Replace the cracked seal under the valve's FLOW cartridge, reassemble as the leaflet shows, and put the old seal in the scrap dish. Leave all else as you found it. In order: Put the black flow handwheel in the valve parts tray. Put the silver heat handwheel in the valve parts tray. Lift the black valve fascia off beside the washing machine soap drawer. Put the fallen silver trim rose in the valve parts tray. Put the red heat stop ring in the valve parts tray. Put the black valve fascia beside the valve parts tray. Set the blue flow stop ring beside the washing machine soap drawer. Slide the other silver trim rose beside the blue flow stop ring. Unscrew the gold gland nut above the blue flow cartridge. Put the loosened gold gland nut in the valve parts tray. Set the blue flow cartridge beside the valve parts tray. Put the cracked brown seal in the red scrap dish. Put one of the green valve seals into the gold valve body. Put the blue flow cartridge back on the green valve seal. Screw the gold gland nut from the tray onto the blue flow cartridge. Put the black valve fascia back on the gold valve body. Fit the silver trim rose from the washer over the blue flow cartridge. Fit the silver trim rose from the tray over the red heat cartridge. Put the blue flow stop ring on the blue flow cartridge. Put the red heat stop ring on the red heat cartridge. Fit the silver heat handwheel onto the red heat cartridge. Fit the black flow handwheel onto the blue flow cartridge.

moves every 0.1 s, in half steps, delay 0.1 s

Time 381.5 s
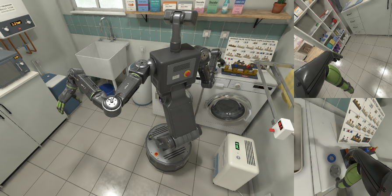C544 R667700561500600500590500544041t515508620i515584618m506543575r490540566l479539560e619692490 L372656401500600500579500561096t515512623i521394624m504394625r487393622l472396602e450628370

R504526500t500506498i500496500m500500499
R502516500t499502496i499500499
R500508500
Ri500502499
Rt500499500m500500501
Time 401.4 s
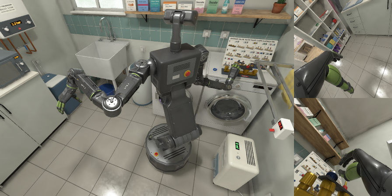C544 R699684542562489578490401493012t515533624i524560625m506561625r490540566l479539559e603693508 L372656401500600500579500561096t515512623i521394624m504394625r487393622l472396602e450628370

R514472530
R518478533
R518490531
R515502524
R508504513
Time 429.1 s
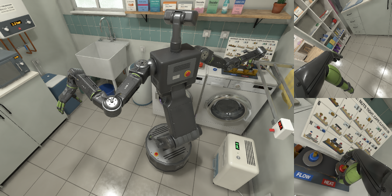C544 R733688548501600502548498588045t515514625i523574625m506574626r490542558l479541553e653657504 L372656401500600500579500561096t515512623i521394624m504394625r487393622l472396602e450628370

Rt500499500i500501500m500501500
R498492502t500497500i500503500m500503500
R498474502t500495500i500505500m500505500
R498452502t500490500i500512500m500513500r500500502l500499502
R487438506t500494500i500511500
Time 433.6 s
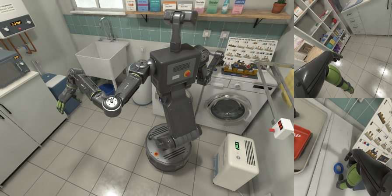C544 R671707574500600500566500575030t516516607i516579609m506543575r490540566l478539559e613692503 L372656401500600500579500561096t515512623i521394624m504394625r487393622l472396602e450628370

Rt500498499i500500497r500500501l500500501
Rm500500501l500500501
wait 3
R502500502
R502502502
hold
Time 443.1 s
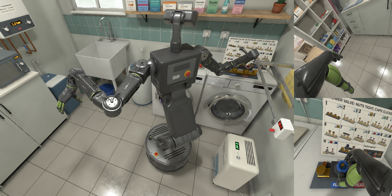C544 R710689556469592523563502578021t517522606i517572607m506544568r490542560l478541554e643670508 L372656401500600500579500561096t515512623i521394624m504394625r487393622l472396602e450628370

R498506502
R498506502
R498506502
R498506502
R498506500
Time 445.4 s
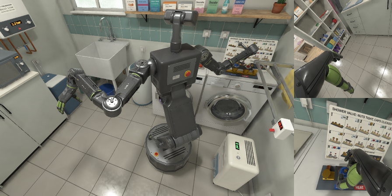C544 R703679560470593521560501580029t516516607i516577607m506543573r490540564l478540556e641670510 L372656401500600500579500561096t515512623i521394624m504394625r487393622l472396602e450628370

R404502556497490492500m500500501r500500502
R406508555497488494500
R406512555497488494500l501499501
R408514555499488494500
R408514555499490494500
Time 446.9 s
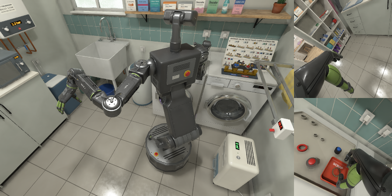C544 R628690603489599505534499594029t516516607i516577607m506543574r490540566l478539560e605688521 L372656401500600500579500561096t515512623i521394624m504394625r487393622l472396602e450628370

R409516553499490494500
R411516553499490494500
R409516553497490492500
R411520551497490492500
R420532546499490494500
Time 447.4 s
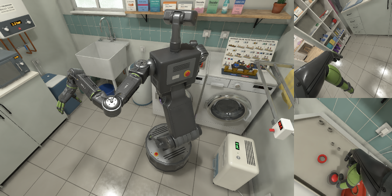C544 R600696619497600501524500597029t516516607i516577607m506543574r490540566l478539560e592684530 L371656401500600500579500561096t515512623i521394624m504394625r487393622l472396602e450628370

R432542540499492496500
R461544523500496498500
R487540508500498498500
R502526500
R504508499
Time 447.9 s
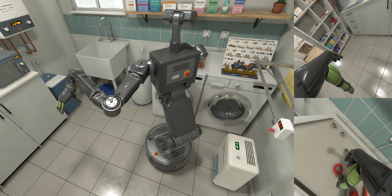C544 R588707626501600499519501598029t516516607i516577607m506543574r490540566l478539560e587683532 L371656402500600500579500561096t515512623i521394624m504394625r487393622l472396602e450628370

hold
hold
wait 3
R504500499
hold
hold
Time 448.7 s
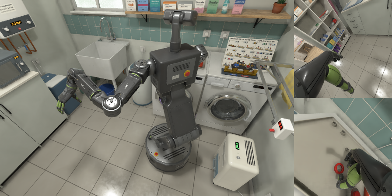C544 R589708626501600499519501598029t516516607i516577607m506543574r490540566l478539560e587684531 L371656401500600500579500561096t515512623i521394624m504394625r487393622l472396602e450628370

hold
R502508502
R501518504
R502522502
R502522500
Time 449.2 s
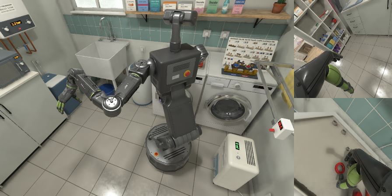C544 R589710626501600499519501598029t516516607i516577607m506543574r490540566l478539560e587684531 L371656401500600500579500561096t515512623i521394624m504394625r487393622l472396602e450628370

R502522500
R502518500
R502514500
R502510500
hold
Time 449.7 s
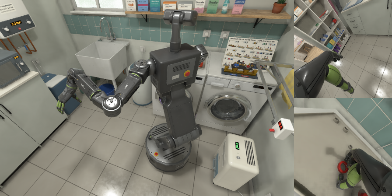C544 R589715626501600499519500598029t516516607i516577607m506543574r490540566l478539560e587685529 L371656401500600500579500561096t515512623i521394624m504394625r487393622l472396602e450628370

hold
hold
Rt502511500i501489501
Rt500502500i500498500r500500499l501500499
Rt500503499i500498499m500500497r500500497l501501498
R500502498t500501499i500500499l501500497
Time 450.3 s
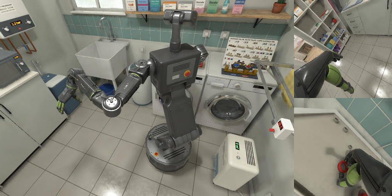C544 R589715626501600500519500598022t516521607i517573607m506543574r490540566l479539559e587685529 L371656401500600500579500561096t515512623i521394624m504394625r487393622l472396602e450628370

Rt500503499i500498500m500500497r500500497l500500497
Rm500500497r500500497
R502500500i500497500m500500497r500500497l500501498
Rt501502500m500500497r500501498
Rm500500497r500501498l500501498
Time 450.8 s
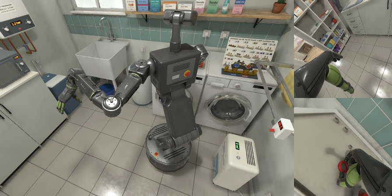C544 R589715626501600499519500598021t516522606i517572607m506544569r490540561l479540555e587685529 L371656401500600500579500561096t515512623i521394624m504394625r487393622l472396602e450628370

R502494500
R502484500t500503500r500501499
R504468500i500497500
R506454499
R519442490
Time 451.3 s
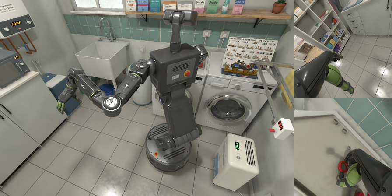C544 R589709626501600499519500598020t517522607i517572608m507544566r490541559l478540554e587684531 L371656401500600500579500561096t515512623i521394624m504394625r487393622l472396602e450628370

R541432481500504502500
R562436470500506502500
R577452461500506500500
R586470456500506500500
R589478453498506500500
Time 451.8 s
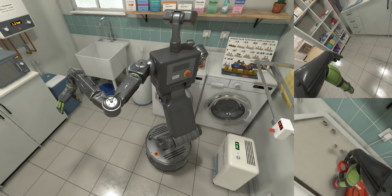C544 R603695618500600500523500597020t517522607i517572608m507544566r490541559l478540554e593684530 L371656401500600500579500561096t515512623i521394624m504394625r487393622l472396602e450628370

R589482453498506500500
R591482453498508500500
R591482453498508500500
R588482455500506500500
R588482455500506500500
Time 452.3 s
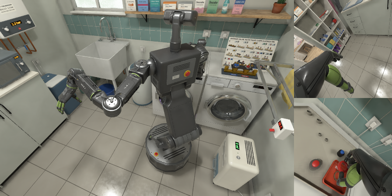C544 R627689605500600500529500596020t516522607i517572608m507544566r490541559l478540554e606686524 L372656401500600500579500561096t515512623i521394624m504394625r487393622l472396602e450628370

R589482453498508500500
R589482453498508500500
R588482455498508500500
R590482455500508500500
R589482453500506500500
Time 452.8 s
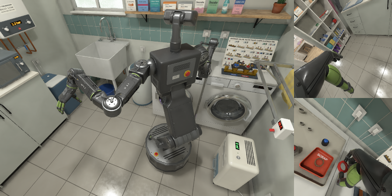C544 R652684592500600500536500593020t516522607i517572608m507544566r490541559l478540554e617684518 L372656401500600500579500561096t515512623i521394624m504394625r487393622l472396602e450628370

R589482453498506500500
R588482455498508500500
R586482454500508500500
R587482452500508500500
R589486453498508500500
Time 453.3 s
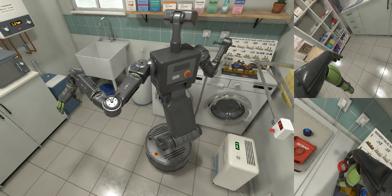C544 R676678579500600500542500591020t516522607i517572608m507544566r490541559l478540554e628680514 L372656401500600500579500561096t515512623i521394624m504394625r487393622l472396602e450628370

R588490455498506498500
R589494453498506498500
R587496452500508500500
R589498453500508500500
R589498453498508498500
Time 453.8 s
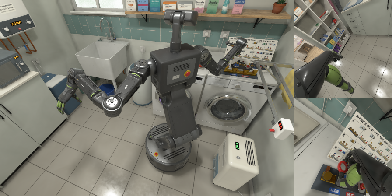C544 R700676565499600500547500588020t516522607i517572608m507544566r490541559l478540554e639672511 L372656401500600500579500561096t515512623i521394624m504394625r487393622l472396602e450628370

R587500452498508498500
R587500452498508498500
R586500454498508498500
R586504454500508498500
R569510460500506498500
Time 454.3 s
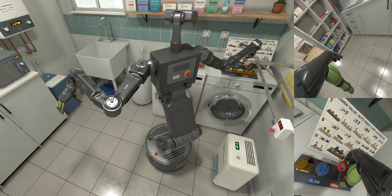C544 R725676552499600500553501585020t516522607i517572608m507544566r490541559l478540554e650661507 L372656401500600500579500561096t515512623i521394624m504394625r487393622l472396602e450628370

R546516473498504498500i501496498
R524516487
hold
hold
hold
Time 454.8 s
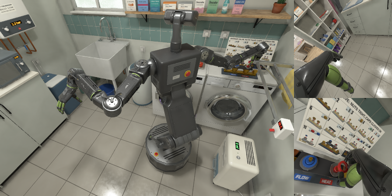C544 R734680547500600500555501583020t516522607i517571607m507544566r490541559l478540554e654653506 L372656401500600500579500561096t515512623i521394624m504394625r487393622l472396602e450628370

hold
hold
hold
R496496501
hold
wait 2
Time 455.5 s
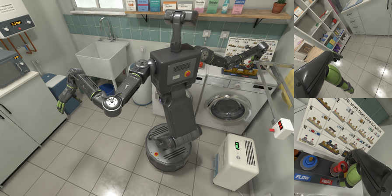C544 R734679547500600499555500583020t516522607i517571607m507544566r490541559l478540554e654654506 L372656401500600500579500561096t515512623i521394624m504394625r487393622l472396602e450628370

R496512501
R494526501498500502500
R494532501
R496528501
R498518502
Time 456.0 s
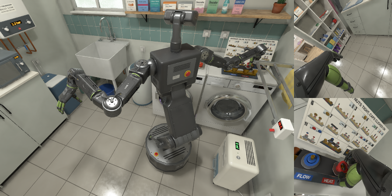C544 R733685547499600498555502583020t516522607i517571607m507544566r490541559l478540554e653656505 L372656401500600500579500561096t515512623i521394624m504394625r487393622l472396602e450628370

hold
R498498502
hold
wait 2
R498500500502500500500
R500504500
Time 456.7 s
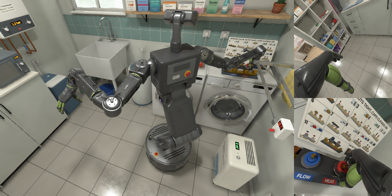C544 R733687547499600499555502583020t516522607i517571607m507544566r490541559l478540554e653657505 L372656401500600500579500561096t515512623i521394624m504394625r487393622l472396602e450628370

R500506502
R498504502500500498500
R498506502
R498506502
R498506502t500503499i500498500
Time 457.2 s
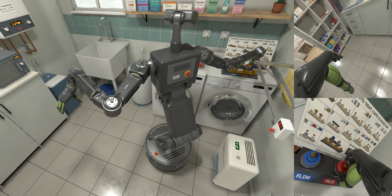C544 R733689547500600500555500583020t516522607i517571607m507544566r490541559l478540554e652658505 L372656401500600500579500561096t515512623i521394624m504394625r487393622l472396602e450628370

R498506502
R498506500
R498506500
R498506502
hold
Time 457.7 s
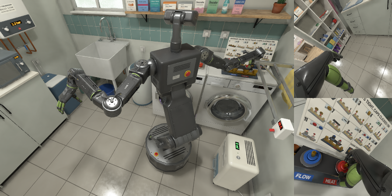C544 R733691547500600500555500583020t516522606i517572607m507544566r490541559l478540554e652658505 L372656401500600500579500561096t515512623i521394624m504394625r487393622l472396602e450628370

R498498502
hold
hold
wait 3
R498498502
R498496502t500501500i500499500
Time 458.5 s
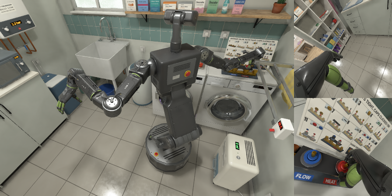C544 R733691547500600500555500583020t516522606i517572607m506544566r490541559l478540554e652658505 L372656401500600500579500561096t515512623i521394624m504394625r487393622l472396602e450628370

Rt500499500i500501500
R498490500t500496500i500503500
R498474500t498495500i499505500
R498454502t499495500i499505500m500500504r500500502l500500502
R491444507m500500506r500498503l500500503
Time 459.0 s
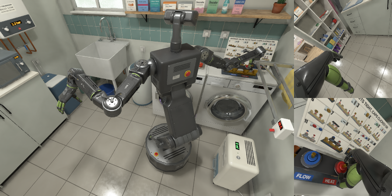C544 R733687547500600500555500583027t515518607i516576607m506544566r490541559l478540554e652658505 L372656401500600500579500561096t515512623i521394624m504394625r487393622l472396602e450628370

R476444513i500501500m500500506r500498504l500500503
R446460526m500500504
R418480540r500500502l500500502
R403492548r500500502
R401496550
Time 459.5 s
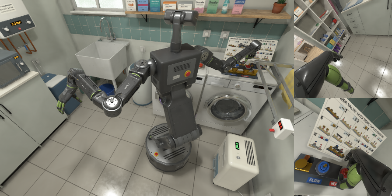C544 R720677553500600499556500583030t515516607i516578607m506543574r490539564l478540558e648663507 L372656401500600500579500561096t515512623i521394624m504394625r487393622l472396602e450628370

R399500550m500500501r500501502l501499502
R401500548
R401500546
R401502548
R401506548
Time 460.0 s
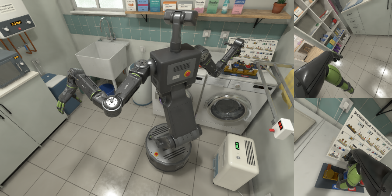C544 R693677566500600499556500583030t515516607i516578607m506543574r490540566l479539560e636676510 L372656401500600500579500561096t515512623i521394624m504394625r487393622l472396602e450628370

R401508548502498500500
R403510548
R403512548
R403514546
R403514546
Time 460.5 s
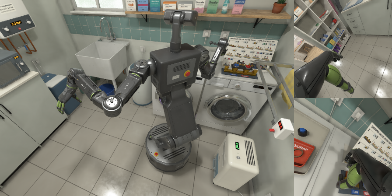C544 R666680578501600500555500583030t515516607i516578607m506543574r490540566l479539560e623683513 L372656401500600500579500561096t515512623i521394624m504394625r487393622l472396602e450628370

R405512547
R405512547
R403514546
R406514545
R405512547500498500500
